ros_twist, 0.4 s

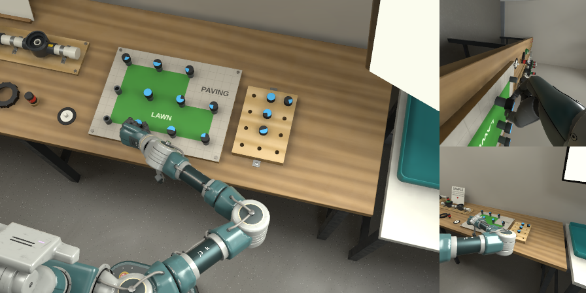R 570 47 60, 78 19 -59, -24 97 0, 12, tips 15 28 124, 15 65 125, 7 45 63, -10 43 56, -22 42 51. Base. Camera 85 -434 1489, 31 14 -94, 24 -97 -6

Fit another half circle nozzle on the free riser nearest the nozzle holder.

twist: {linear: {x: 0.002, y: 0.000, z: 0.002}, angular: {x: 0.00, y: 0.00, z: 0.00}}
gripper: {position: 0.015}
thumb: {thumb_x: -0.003, thumb_y: -0.035, thumb_z: 0.008}
index: {index_x: -0.005, index_y: 0.032, index_z: 0.008}
middle: {middle_x: 0.000, middle_y: 0.000, middle_z: 0.000}
ring: {ring_x: 0.000, ring_y: 0.000, ring_z: 0.000}
little: {little_x: 0.000, little_y: 0.000, little_z: 0.000}
cmd_vel: {linear: {x: 0.000, y: 0.000}, angular: {z: 0.000}}
